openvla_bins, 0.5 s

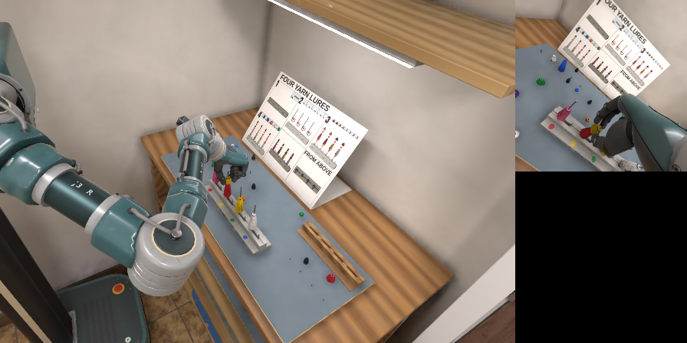R -81 19 913, -8 76 64, 77 -36 52, 16, tips 15 28 124, 24 60 125, 6 59 126, -10 41 61, -22 40 54. Camera 750, 10 -75 -66

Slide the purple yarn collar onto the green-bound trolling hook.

125 109 118 128 128 128 102 128 122 128 128 137 128 128 138 128 128 128 131 128 126 131
